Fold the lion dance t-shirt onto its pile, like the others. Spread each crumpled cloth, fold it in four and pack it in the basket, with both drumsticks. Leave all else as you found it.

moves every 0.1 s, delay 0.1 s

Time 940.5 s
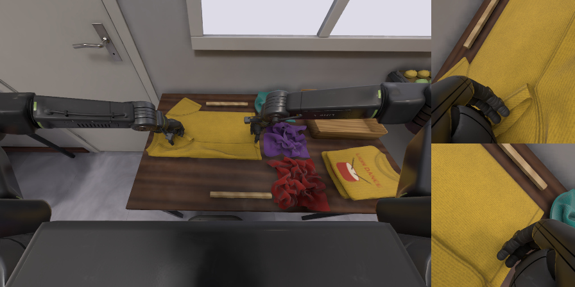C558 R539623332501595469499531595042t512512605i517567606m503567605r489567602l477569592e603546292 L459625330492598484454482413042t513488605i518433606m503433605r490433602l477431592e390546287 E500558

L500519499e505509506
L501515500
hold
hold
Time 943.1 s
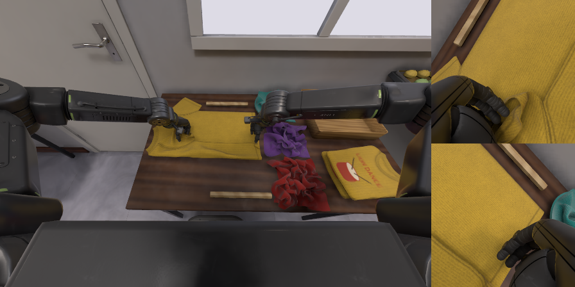C558 R539623332501595469499531595042t512512605i517567606m503567605r489567602l477569592e603546292 L464632339490598481454479414042t513488605i518433606m503433605r490433602l477431592e399549296 E500558

L507499511
L507499511
L506498511e510498507
L506497512e510498507
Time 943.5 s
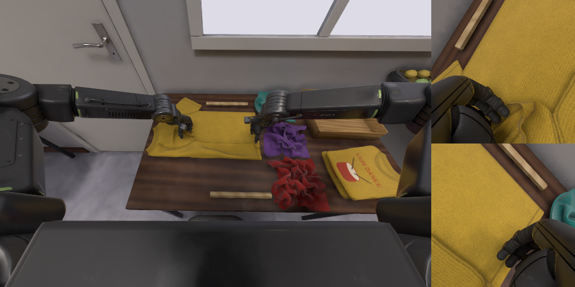C558 R539623332501595469499531595042t512512605i517567606m503567605r489567602l477569592e603546292 L466632343490598481454479414042t513488605i518433606m503433605r490433602l477431592e401549298 E500558

L506496511e509497506
L506496511e509499506
L506495509e508497505
L505493509
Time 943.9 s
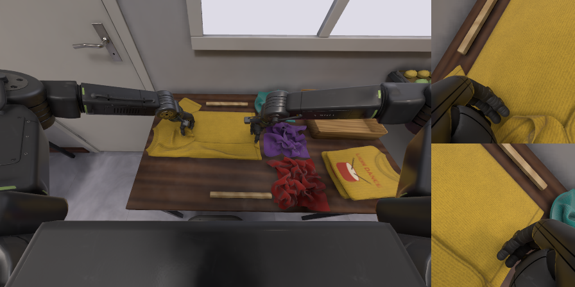C558 R539623332501595469499531595042t512512605i517567606m503567605r489567602l477569592e603546292 L468631347490598481454479414042t513488605i518433606m503433605r490433602l477431592e404549300 E500558

L505492508
L504490508
L504488507
L504486506
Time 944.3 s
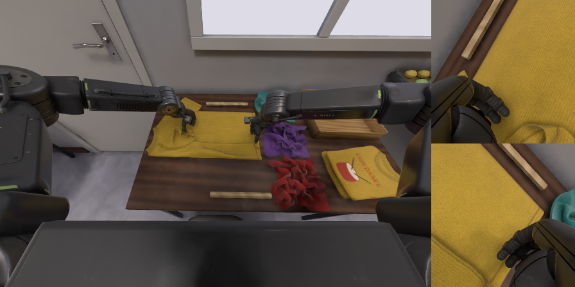C558 R539623332501595469499531595042t512512605i517567606m503567605r489567602l477569592e603546292 L470629350490598481454479414042t513488605i518433606m503433605r490433602l477431592e406548301 E500558

L503486505
L502489503
hold
hold
